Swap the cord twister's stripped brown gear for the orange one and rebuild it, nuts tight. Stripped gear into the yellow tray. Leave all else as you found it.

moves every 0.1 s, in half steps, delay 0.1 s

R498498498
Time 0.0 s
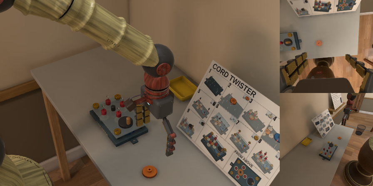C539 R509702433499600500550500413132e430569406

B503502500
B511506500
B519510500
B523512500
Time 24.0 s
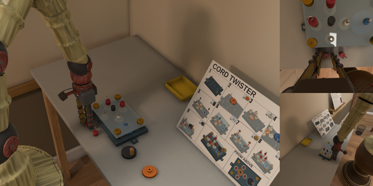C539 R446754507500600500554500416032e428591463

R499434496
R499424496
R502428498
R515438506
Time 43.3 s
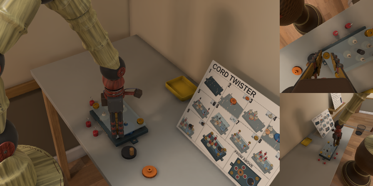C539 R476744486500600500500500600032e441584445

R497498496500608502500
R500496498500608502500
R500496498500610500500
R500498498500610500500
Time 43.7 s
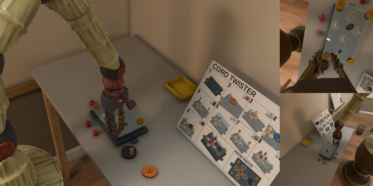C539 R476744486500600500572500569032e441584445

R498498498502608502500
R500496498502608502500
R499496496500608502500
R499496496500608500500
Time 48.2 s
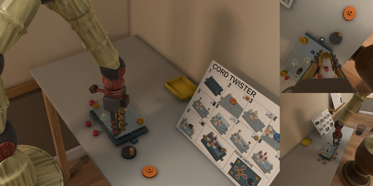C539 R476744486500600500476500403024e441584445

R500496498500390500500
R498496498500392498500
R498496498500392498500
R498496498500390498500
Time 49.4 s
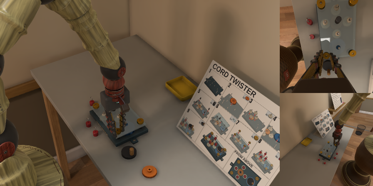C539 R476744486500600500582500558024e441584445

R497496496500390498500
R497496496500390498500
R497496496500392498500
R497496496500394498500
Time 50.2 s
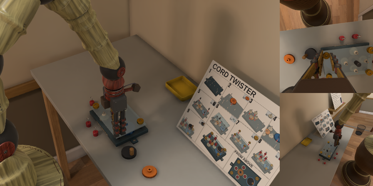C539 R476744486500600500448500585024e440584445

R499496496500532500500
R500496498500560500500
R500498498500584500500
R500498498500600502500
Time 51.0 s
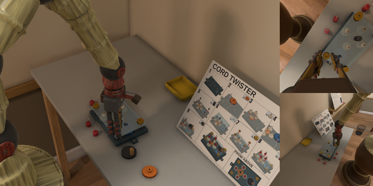C539 R476744486500600501539499592032e440584445

R500498498500608502500
R499498496500608502500
R500496498500608500500
R497496496500610500500
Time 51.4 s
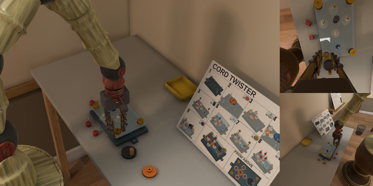C539 R476744486500600500593500536032e441584445

R498496498502610500500
R500496498502608502500
R500496498502608502500
R499498496500608502500
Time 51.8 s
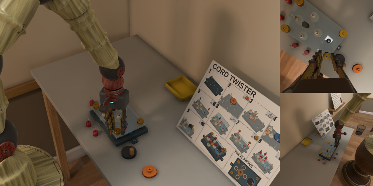C539 R476744486500600500590500457032e440584445

R499498496500608502500
R500496498500608500500
R500496498500608500500
R498496498502608502500
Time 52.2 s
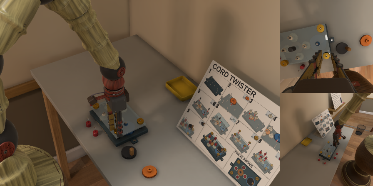C539 R476744486500600500531500405032e440584445

R499498496502608502500
R499496496500608500500
R500496498500608500500
R498496500502608502500
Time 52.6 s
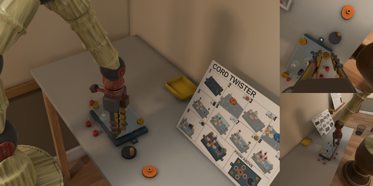C539 R476744486500600500453500412032e440584445

R498498498502608502500
R499498496500608500500
R499496496500608500500
R500496498502606502500
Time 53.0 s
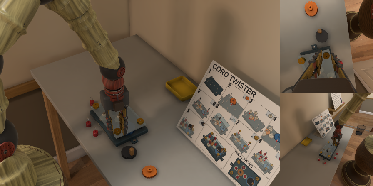C539 R476744486500600500404500473032e440584445

R500496498502594502500
R500498498500574500500
R500498498500542500500
R498496498500514500500
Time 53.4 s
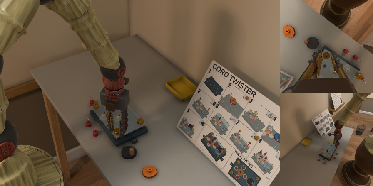C539 R476744486500600500408500540032e441584445

R499496496
R499496496500500500468
hold
hold
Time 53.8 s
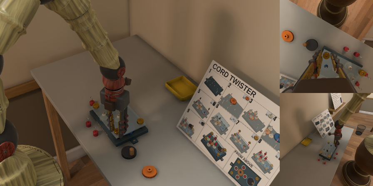C539 R476744486500600500411500546032e441584445

hold
hold
hold
hold
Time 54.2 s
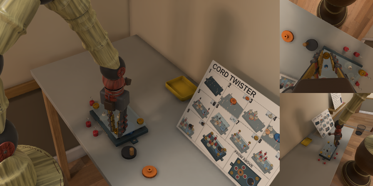C539 R476744486500600500411500546025e441584445

hold
hold
hold
R500496498500470498500
R500496498500438498500
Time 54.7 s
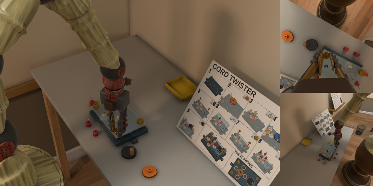C539 R476744486500600500411500546024e441584445

R500496498500414498500
R500496498500400498500
R500496498500392498500
R500496498500390498500
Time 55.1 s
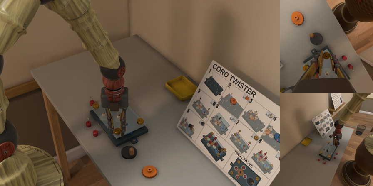C539 R476744486500600500401500489024e441584445

R500496498500392498500
R500496498500392498500
R498496498502390500500
R498496498502390500500
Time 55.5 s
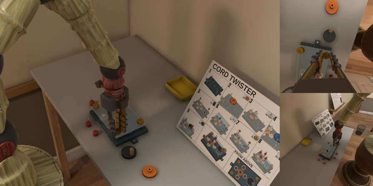C539 R476744486500600500440500420024e440584445

R498496498500392498500
R498496498500392498500
R498496498500392500500
R498496498500392500500
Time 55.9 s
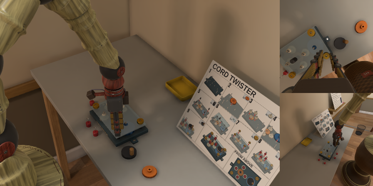C539 R476744486500600500516500401024e440584445

R498496498500390500500
R498496498500390498500
R498496498500392498500
R497496496498392498500
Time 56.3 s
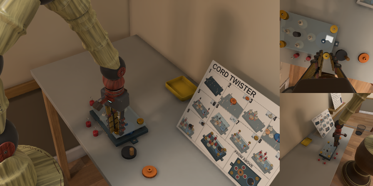C539 R476744486500600501583500444024e440584445

R497496496498392498500
R497496496500390498500
R497496496500390498500
R497496496500392498500
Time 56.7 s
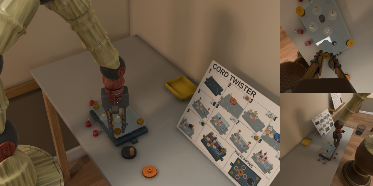C539 R476743486500600500598500521024e440584445

R497496496500392498500
R497496496500390498500
R499496496500390498500
R499496496500392498500
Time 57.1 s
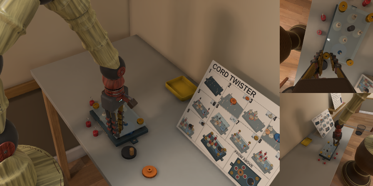C539 R476743486500600500552500586024e440584445

R499496496500392498500
R499496496500394498500
R499496496500406498500
R500496498500426498510
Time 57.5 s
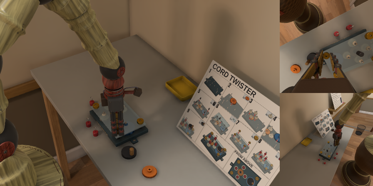C539 R476743486500600500475500597024e440584445

R500496498500460500508
R500496498500496500500
R500496498500532500500
R500496498500560500500
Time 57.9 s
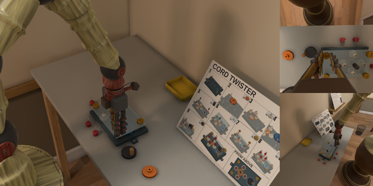C539 R476743486500600500445499584024e440584445

R500496498500584500500
R499496496500600500500
R499496496500608502500
R499496496500610502500
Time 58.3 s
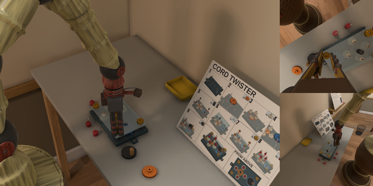C539 R476743486500600500500500600027e440584445

R500498498500608500500
R498498498500608500500
R498498498502608502500
R500496498502608502500
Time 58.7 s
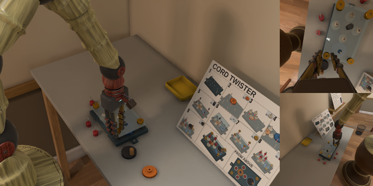C539 R476743486500600500572500569032e440584445

R499496496500608500500
R499496496500608500500
R500498498500608502500
R500498498502608502500
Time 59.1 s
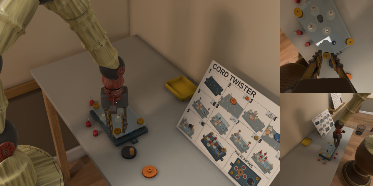C539 R476743486500600500600500496032e440584445

R500498498502608502500
R497496496500608502500
R499496496500608502500
R500496498500608500500
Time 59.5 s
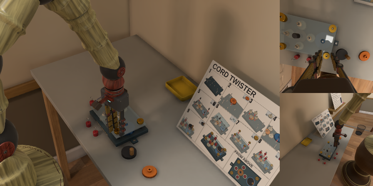C539 R476743486500600500566500425032e440584445

R500496498500610500500
R498496498500610502500
R500498498502608502500
R499498496502608500500
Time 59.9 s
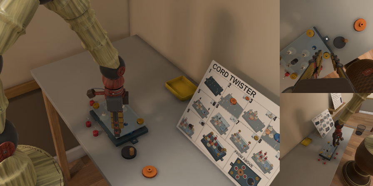C539 R476743486500600500491500400032e440584445

R499496496500608500500
R498496498500608502500
R498498498502608502500
R500498498502608500500
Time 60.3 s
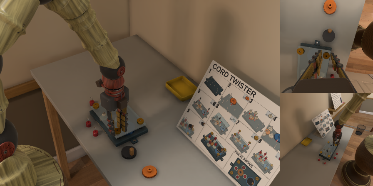C539 R476743486500600500422500437032e440584445

R499496496500608500500
R500496498500606502500
R500498498500592502500
R500498498500574500500
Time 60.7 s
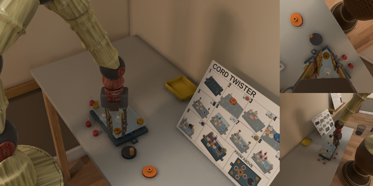C539 R476743486500600500401500512032e440584445

R500496498500542500500
R498496498502514500500
hold
R499496496500500500468
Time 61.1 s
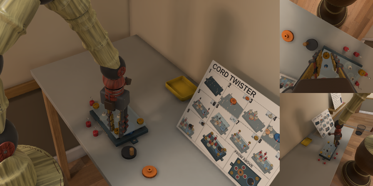C539 R476743486500600500411499546032e440584445

hold
hold
hold
hold
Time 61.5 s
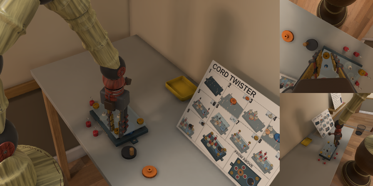C539 R476743486499600500411499546032e440584445

hold
hold
hold
hold
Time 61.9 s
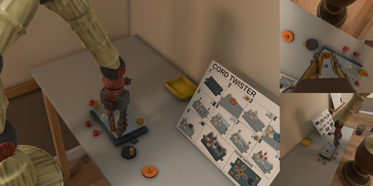C539 R476743486500600500411499546024e440584445

hold
R499498496500470498500
R499498496500438498500
R499498496500412498500
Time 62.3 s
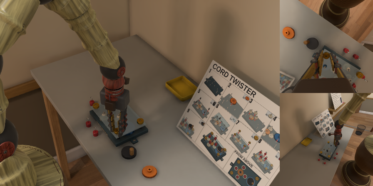C539 R476743486500600500405500532024e440584445

R500496498500396498500
R500496498500390498500
R500496498500390498500
R500496498500388498500
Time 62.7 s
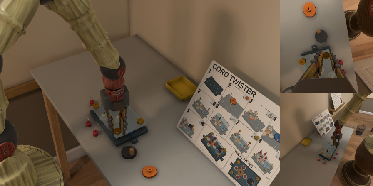C539 R476743486499600500409500458024e440584445

R500496498500388498500
R500496498500388498500
R500496498500388498500
R500496498500388498500
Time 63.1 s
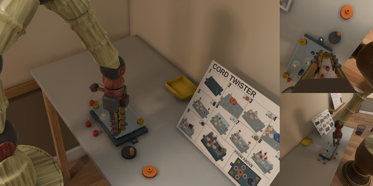C539 R476743486500600500470500405024e440584445

R500496498500390500500
R500496498500390500500
R498496498500388498500
R498496498500388498500
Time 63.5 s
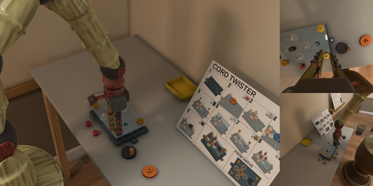C539 R476743486500600500550500413024e440584445

R498496498500388500500
R498496498500388500500
R498496498500388498500
R498496498500388498500
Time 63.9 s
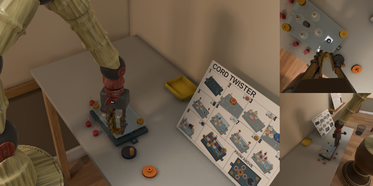C539 R476743486500600500598500479024e440584445

R498496498500392498500
R497496496500406498500
R497496496500424500500
R499492496500456500500
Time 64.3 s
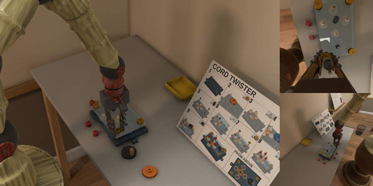C539 R476743486500600500586500551024e440584444

R499490496500484500500
hold
hold
R500496498
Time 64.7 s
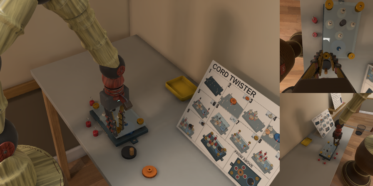C539 R476742486500600500579500562024e439583444

hold
R498496498500502500500
R498492498500512500500
R497486496500522500500
R495484495500532500500
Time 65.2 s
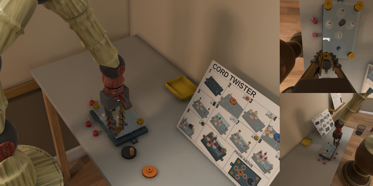C539 R476742486500600500581500559024e439583444

R493484493500536500500
R489484491500538500500
R484486488500540502500
R477492483502540502500
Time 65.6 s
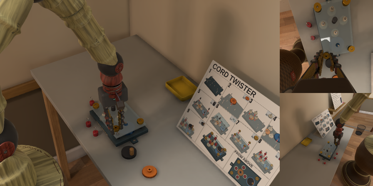C539 R475739485500600500593500536024e437581442

R471496478500538500500
R469500478500538500500
R471500480500538502500
R475502483500538502500
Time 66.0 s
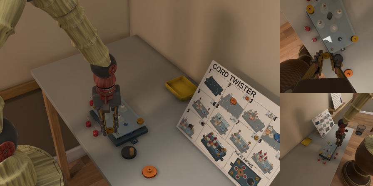C539 R469739481500600500600500507024e434579439

R482504486500538502500
R488516490500538500500
R493526493500538500500
R495532497500538500500
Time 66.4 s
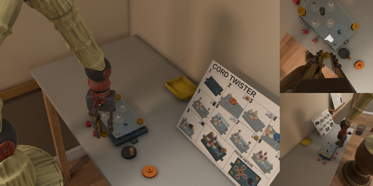C539 R465741479500600500598500479024e433580439

R498534498502538500500
R497534496502538500500
R499532496502540500500
R499524496500540500500
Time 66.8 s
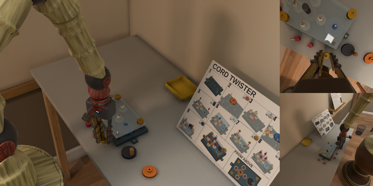C539 R465749479500600500588500452024e437584444

R500514498500538500500
R500508498500538500500
R498506498502538500500
R500506498502534500500
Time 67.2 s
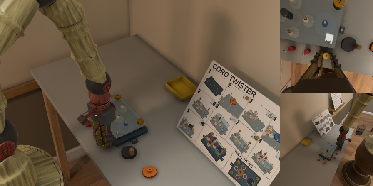C539 R465753478500600500570500428024e439587447

R499504496500526500500
R499502496500514500500
hold
hold
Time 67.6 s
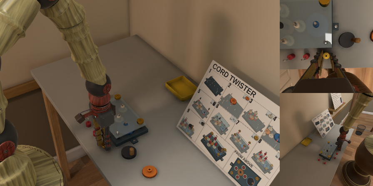C539 R465755478500600500555500416024e440588448

R498500498500500500512
hold
R498498498
hold
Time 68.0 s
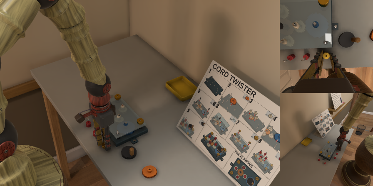C539 R465755478500600500554500416024e440588448

hold
hold
hold
hold
R499488496
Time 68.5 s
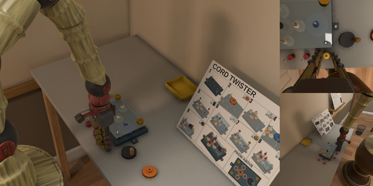C539 R465755479500600500554500416036e440588448

R499474496
R500456498
R502446498500502500500
R511446505500512502500
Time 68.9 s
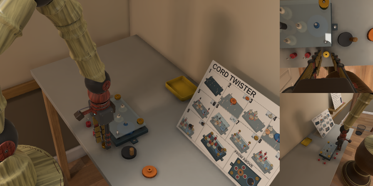C539 R465750478500600500554500416036e437585445

R520456511500522502500
R531470518500530500500
R535482519500534500500
R537486521500536500500
